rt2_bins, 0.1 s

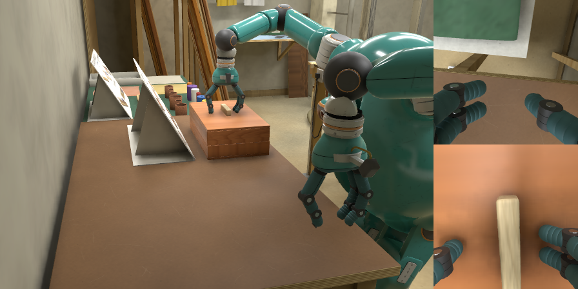R 372 -383 117, 0 -1 -100, -100 -3 0, 71, tips 0 -50 144, 12 38 144, -12 39 144. L 365 427 150, 0 0 -100, 100 10 0, 36, tips 0 27 145, 12 -26 146, -12 -26 147. Base. Camera 675 993 502, -18 -92 -34, -98 19 0

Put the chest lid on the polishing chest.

0 128 128 128 128 128 128 88 128 135 130 128 117 130 128 117 130 128 128 128 128 128 128 182 128 128 128 128 128 128 128 128 128 128 128 128
